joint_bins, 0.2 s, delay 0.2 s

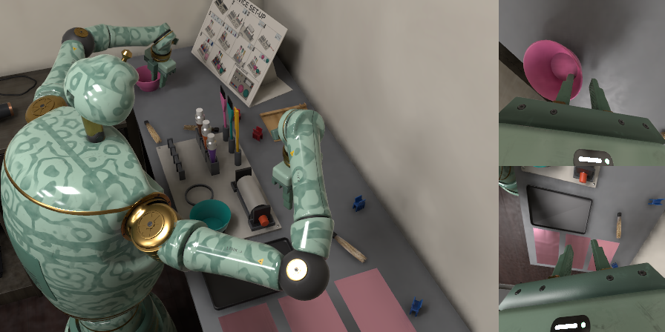R joints 125 71 -84 119 -126 146 83, 381 -334 262, 0 0 -100, 100 3 0, 34. L joints 113 52 -124 66 -114 91 -7, 564 516 44, -3 26 -97, 13 -96 -26, 30. Torso joints 273. Base. Camera -234 -864 1160, 47 53 -70, 75 -66 0

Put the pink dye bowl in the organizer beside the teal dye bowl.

128 128 128 128 128 128 128 79 128 128 128 128 128 128 128 1 128 128 128 128
